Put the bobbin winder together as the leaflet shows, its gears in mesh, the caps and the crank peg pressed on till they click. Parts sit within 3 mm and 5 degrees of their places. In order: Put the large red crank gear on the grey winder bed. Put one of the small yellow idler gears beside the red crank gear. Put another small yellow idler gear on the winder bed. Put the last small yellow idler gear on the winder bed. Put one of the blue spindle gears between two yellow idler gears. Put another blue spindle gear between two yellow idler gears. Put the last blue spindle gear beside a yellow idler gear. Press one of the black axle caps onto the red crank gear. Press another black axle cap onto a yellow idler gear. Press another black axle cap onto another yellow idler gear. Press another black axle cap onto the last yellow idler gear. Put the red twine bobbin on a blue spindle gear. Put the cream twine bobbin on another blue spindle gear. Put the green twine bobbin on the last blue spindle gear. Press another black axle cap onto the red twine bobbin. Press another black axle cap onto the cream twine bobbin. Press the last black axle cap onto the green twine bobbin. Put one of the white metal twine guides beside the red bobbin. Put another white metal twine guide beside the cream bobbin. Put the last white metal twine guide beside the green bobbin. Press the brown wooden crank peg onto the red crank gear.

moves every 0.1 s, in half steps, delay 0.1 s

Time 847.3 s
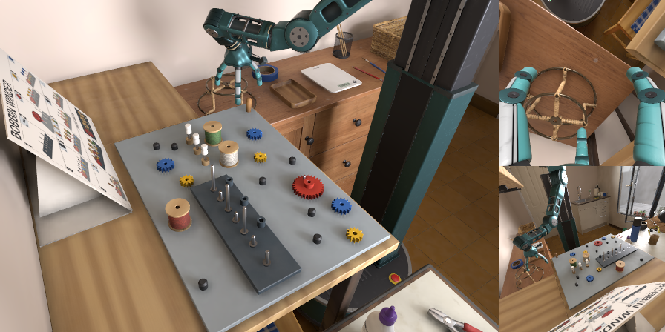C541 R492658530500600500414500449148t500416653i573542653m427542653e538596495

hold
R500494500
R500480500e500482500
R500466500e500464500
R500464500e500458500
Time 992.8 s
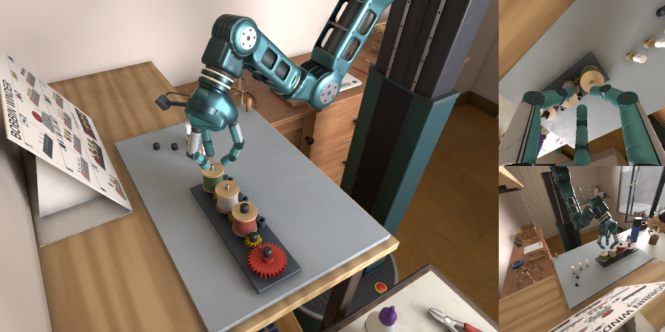C541 R479624400499600498565502576029t500477652i520511652m481511652e538605442

R443532586502528501500
R443536586500528500500
R445538587500526500500
R445538587503524499500
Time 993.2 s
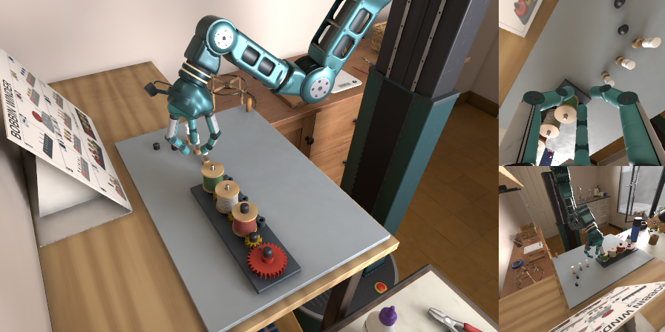C541 R467632418499600499579501561029t500477652i520512652m481511652e536606450

R444540584503524499500
R446540581502524501500
R453538573501522503500
R461534561502518501500
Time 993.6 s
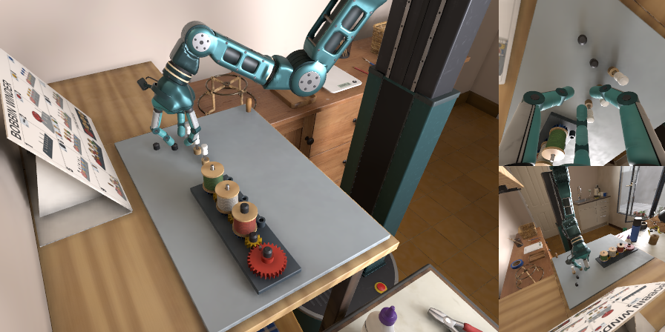C541 R456640436500600500589500546029t500477652i520512652m481511652e532605455

R475530539502510501500
R488522517
hold
hold
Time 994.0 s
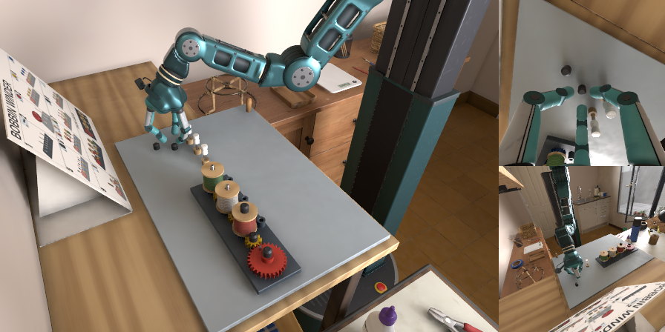C541 R451646443500600500591500541029t500477652i520512652m481511652e531604457

hold
R500500500500502500500
hold
hold
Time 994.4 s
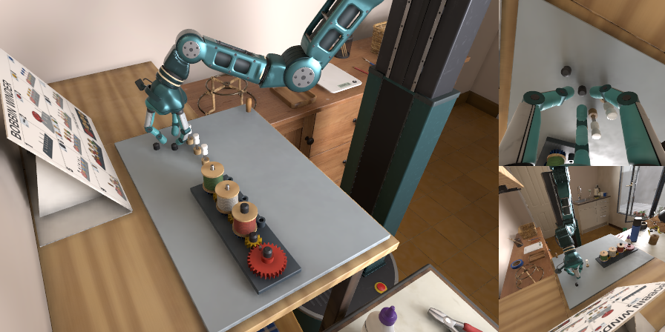C541 R451646443500600500592500540029t500477652i520512652m481511652e531604457

hold
R502518501
R504532502500502500500
R504530502
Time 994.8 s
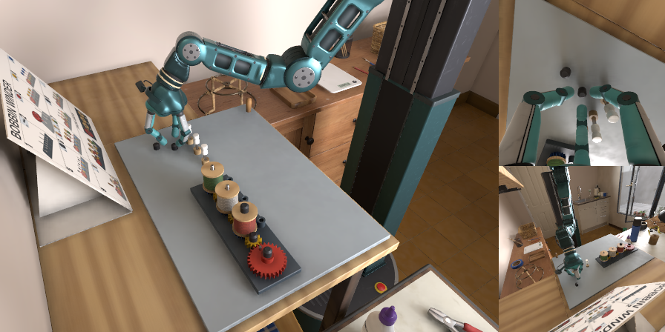C541 R451649443500600500592500539029t500477652i520512652m481511652e532605457

R500516500
hold
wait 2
Rt500505500i496498500m504498500
Rt500510500i491495500m509495500
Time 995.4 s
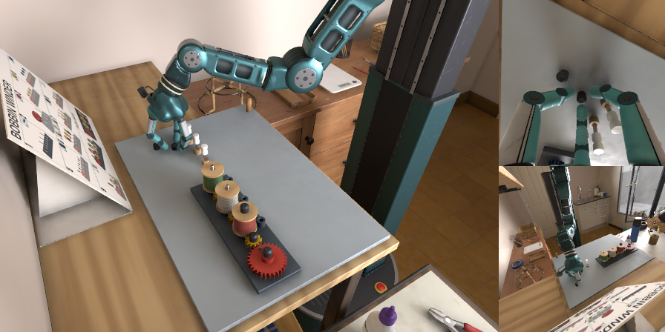C541 R451651443500600500592500539029t500477652i520511652m481511652e532605457

Rt500502500i499499500m501499500
Rt500504498i494497497m506496497
Rt500503500i497498500m503498500
Rt500503501i498499501
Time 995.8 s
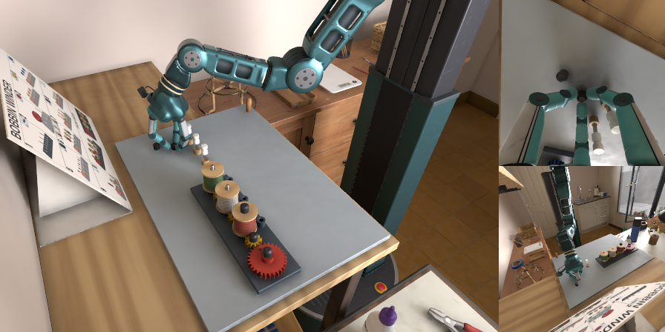C541 R451651443500600500592500539016t500484651i514508651m487508651e532605457

Rt500498500i501501500m499500500
Rt500501498i496498497m505497496
R500502500t500505496i492495495m508495494
Rt500507497m508495495
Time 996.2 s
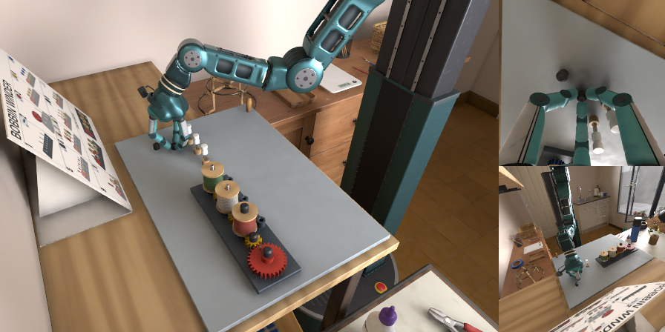C541 R451651443500600500592500539014t500484651i513508651m488507651e532605457

R505486494500498500500
R512460483500494500500m507496497
R526444461499488502500
R542444438500482500500
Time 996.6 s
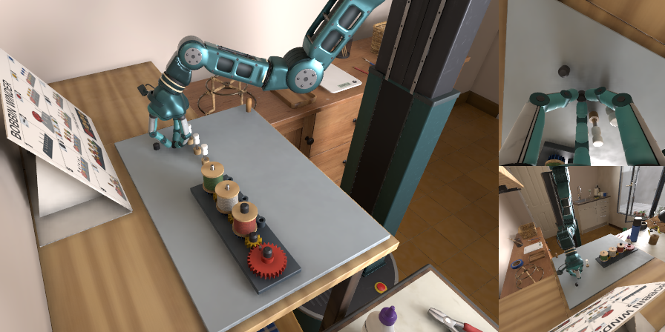C541 R453646441500600500591500542013t500485651i513507651m488507651e533605456

R554450421501478498500
R555450413500474500500
R556454411498472499500
R557458414499472497500
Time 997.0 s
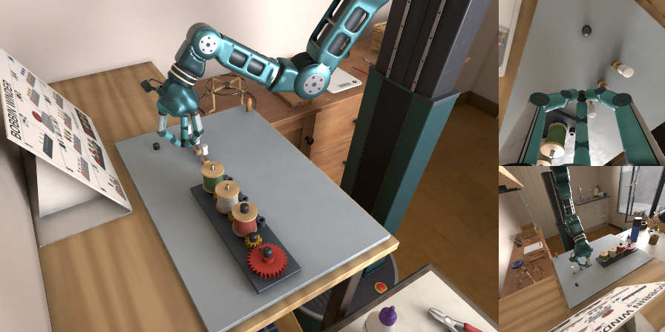C541 R464635424499600500583501556013t500485651i513507651m488507651e537607450

R557460414501472498500
R558460412501470498500
R559468408498470499500
R560478407498468499500
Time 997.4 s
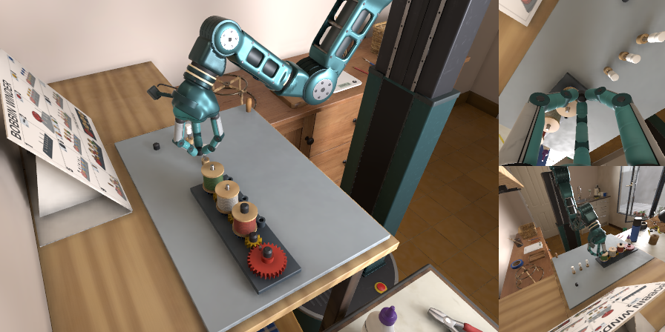C541 R476627406499600500569500573013t500485651i513507651m488507651e538606442

R558488412499470497500
R550496424501474498500
R538506445500480500500
R521512468
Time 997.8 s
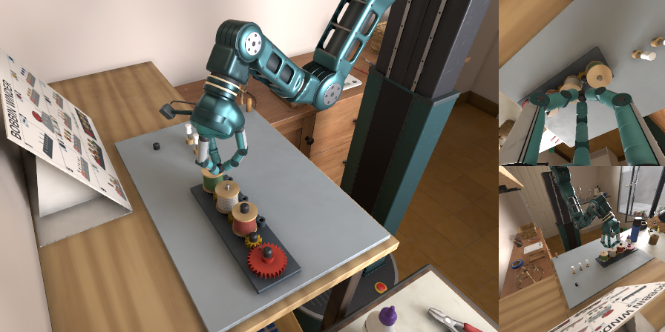C541 R488625388500600501552500585013t500485651i513507651m488507651e541605436

R508512488498496499500
R501508498
hold
hold
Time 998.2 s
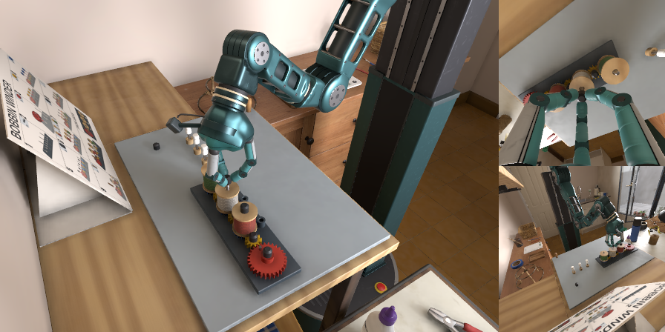C541 R490627385500600500549500587013t500485651i513507651m488507651e542605436

hold
hold
R502500501498500508500
R504502502499500517500
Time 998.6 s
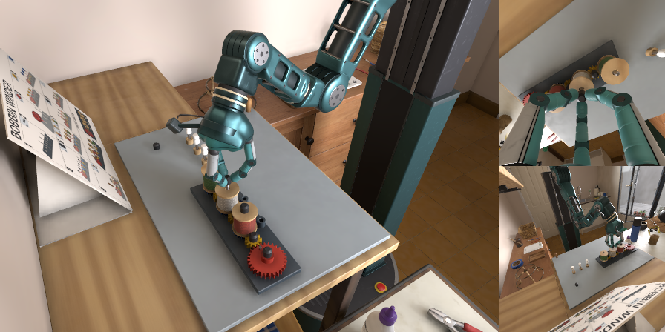C541 R490627386498600500550501587013t500485651i513507651m488507651e543606436

R504504500498500514500
R502508501
R500516500500500500500
R500522500
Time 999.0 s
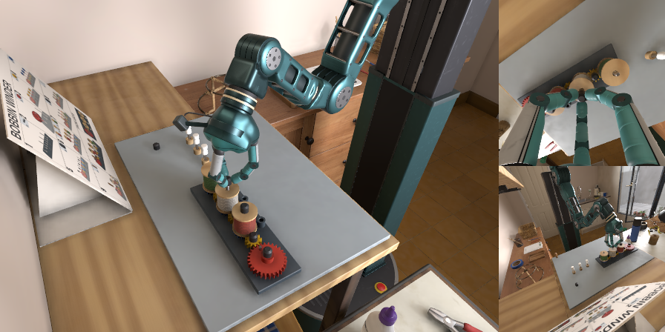C541 R490629386491600499549505587013t500485651i513507651m488507651e546608438

R500516500
hold
hold
hold
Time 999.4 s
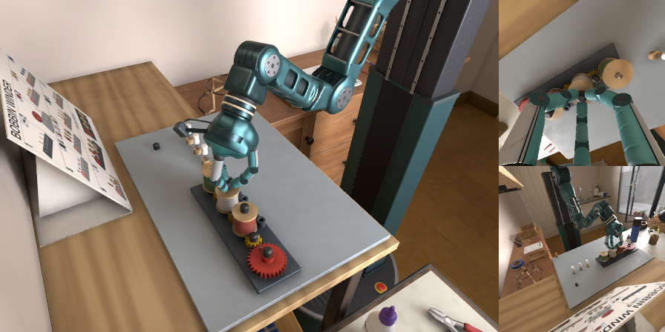C541 R490631386492600499549505587013t500485651i513507651m488507651e547608438

R500504500t500513493i483490489m516491490
R498508499t500524485i471483477m528484477
R500514500t500529480i466480469m534481469
R500518500m533481470
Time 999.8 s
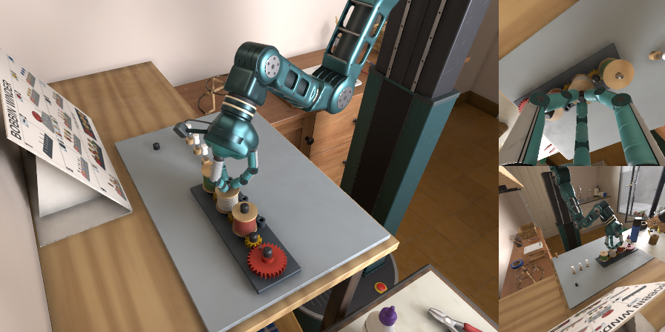C541 R490631385491600498549506587010t500486650i511507650m489506650e547608439

R502520501i467481471m533481471
R502516501
R500502500
R500490500
